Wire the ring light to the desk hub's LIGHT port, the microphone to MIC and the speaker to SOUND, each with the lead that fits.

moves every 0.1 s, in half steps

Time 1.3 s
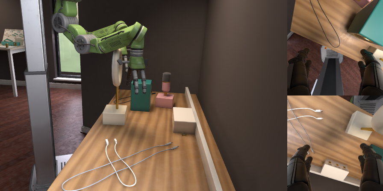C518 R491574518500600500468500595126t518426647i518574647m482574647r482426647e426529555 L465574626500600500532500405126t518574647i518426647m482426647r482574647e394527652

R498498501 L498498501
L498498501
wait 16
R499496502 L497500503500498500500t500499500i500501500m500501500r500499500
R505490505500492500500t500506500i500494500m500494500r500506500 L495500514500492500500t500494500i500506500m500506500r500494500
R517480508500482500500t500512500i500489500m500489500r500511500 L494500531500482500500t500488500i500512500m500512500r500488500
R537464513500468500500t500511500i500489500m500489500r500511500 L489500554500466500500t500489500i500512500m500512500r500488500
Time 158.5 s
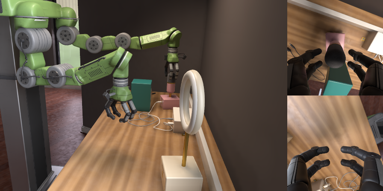C518 R477597471500600500419500559026t519479631i518521630m482521630r482479631e409559500 L546578610501600500518500402067t518541643i518458644m482458644r482543644e469527611

L480438542500464500500t500494493i500509489m500509489r500491489
L474448560501450502500t500488487i500512487m500512487r500488487
L468458577499436502500t500490490i500511491m500511491r500489491
L465462586499428502500t500493494i500510496m500511496r500490496
L459468589501424502500i500506499m500506500r500492499
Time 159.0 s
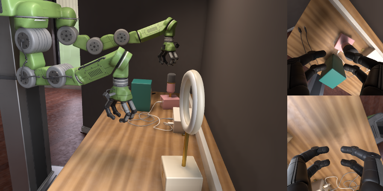C518 R477597471500600500419500559026t519479631i518521630m482521630r482479631e409559500 L540564626501600499563499422040t518529631i518472631m482472631r482528631e465523620

L459472587501422502500t500497499i500506499m500505499r500494499
L457480588501422502500t500495500m500503500
L457488588501424502500t500499500i500503499m500503499r500497499
L457496588501424502500t500499499i500506498m500506498r500494498
L456500586501422502500t500499500i500500501m500501500r500499500
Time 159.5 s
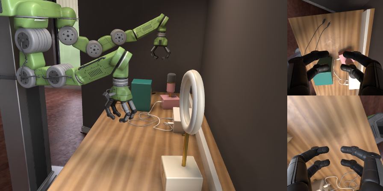C518 R477597471500600500419500559026t519479631i518521630m482521630r482479631e409558500 L529560650501600500599499484030t518525630i518479630m482479630r482521630e459524632

L458510577501422502500t500497499i500503499m500503499r500498499
L462522568500424500500t500497501i500498501m500498501r500503501
R498500499 L467540554500426500500
L470556543501424502500i500498501e482544519
L473568532501424502500e483548513
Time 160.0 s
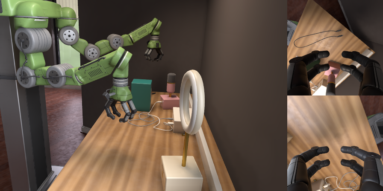C518 R477597471500600500419500559026t519479631i518521630m482521630r482479631e410559500 L520568668501600500584500554027t518522631i518479630m482479630r482522630e453533640

L476576525501424502500
L479580522500424500500e483554506
Re502496499 L481580522500424500500e481548505
Re502496499 L481580522500422500500e487562507
Re502496499 L483582521500422500500e492572508
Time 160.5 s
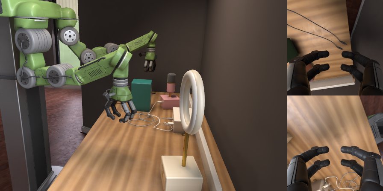C518 R477597471500600500419500559026t519479631i518521630m482521630r482479631e409558500 L515590675500600500527500596027t518522631i518479631m482479630r482522630e448549643

Re509516496 L487580520500424500500e497538505
L487580522500424500500
L489578520501422498500
L489576520502424499500
L491570519500432500500
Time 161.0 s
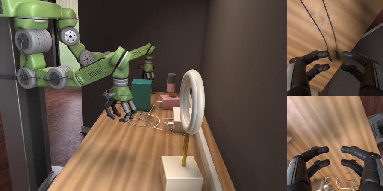C518 R477597471500600500419500559026t519479631i518521630m482521630r482479631e410560500 L512613680499600500456500590027t518522631i518479631m482479630r482522630e445563645

L494558516501442498500
L497542511501458498500
L498524507500474500500
L497508503
hold
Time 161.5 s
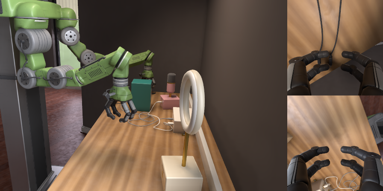C518 R477597471500600500419500559026t519479631i518521630m482521630r482479631e410560500 L512623684499600499429500570027t518522631i518479631m482479630r482522630e445568646

L498498499501500498500
hold
hold
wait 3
L499498498
hold
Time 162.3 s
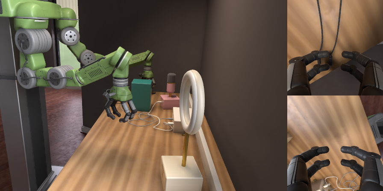C518 R477597471500600500419500559026t519479631i518521630m482521630r482479631e410560500 L512623684500600500429500570027t518522631i518479631m482479630r482522630e444568646

hold
hold
L503510497
L507522496
L503524497
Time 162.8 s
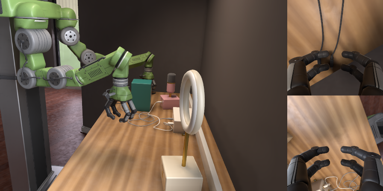C518 R477597471500600500419500559026t519479631i518521630m482521630r482479631e410560500 L513627683500600500429500570027t518522631i518479631m482479630r482522630e445568646

L498518501
L493510504
L489502507
L488498509
L488498509
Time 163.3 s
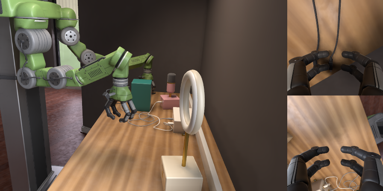C518 R477597471500600500419500559026t519479631i518521630m482521630r482479631e410560500 L511629685500600500429500570027t518522631i518479631m482478630r482522630e444570646

L488498509
L488498509
L488498509
L489500507m500499501
L491500504
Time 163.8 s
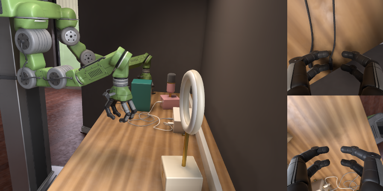C518 R477597471500600500419500559026t519479631i518521630m482521630r482479631e410560500 L509629688500600500429500570027t518522631i518479631m482478631r482522630e443570647

L494498502
L504494491
L511490480
L513490478m500501500
L511492480
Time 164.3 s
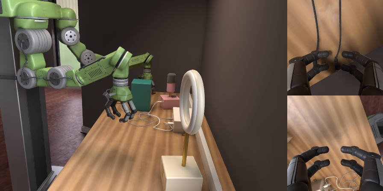C518 R477597471500600500419500559026t519479631i518521630m482521630r482479631e410560500 L511628684500600500429500570027t518522631i518479631m482478631r482522630e444570646

L505496488
hold
hold
hold
L497498497 B500501500
L496498493 B500502500
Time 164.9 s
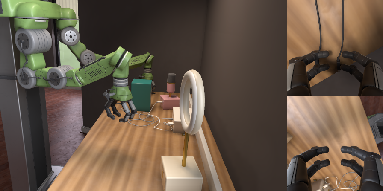C518 R477597471500600500419500559026t519479631i518521630m482521630r482479631e410560500 L512628683500600500429500570027t518522631i518479631m482478631r482522630e444570646

L497498490 B500504500
L497498488 B500506500
L496498486 B500508500
L495500483 B500509500
L496498478 B500510500
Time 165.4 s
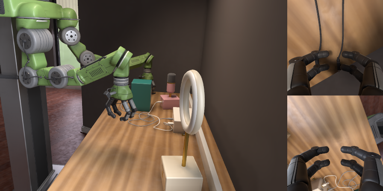C518 R477597475500600500419500559026t519479631i518521630m482521630r482479631e410560503 L512628683500600500429500570027t518522631i518479631m482478631r482522630e443572647

L496498476 B500511500
L495498474 B500513500
L497498472 B500514500
L494500470 B500514500
L494500470 B500515500
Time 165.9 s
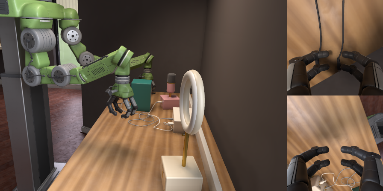C518 R478597482500600500419500559026t519479631i518521630m482521630r482479631e411560510 L512628683501600500429500570027t518522631i518479631m482478631r482522630e442575650

L496498468 B500516500
L495498466 B500516499
L494498469 B500516499
L493500467 B500516500
L495498466 B500516500
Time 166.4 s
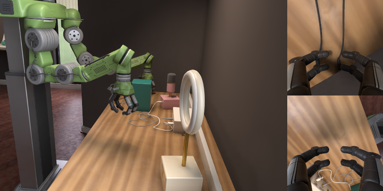C518 R479597491500600500419500559026t519479631i518521630m482521630r482479631e412560519 L512628683501600500429500570027t518522631i518479631m482478631r482522630e441578654

L496498468 B500516500
L496498470 B500516500
L494498470 B500515500
L494500470 B500514500
L497498472 B500513500
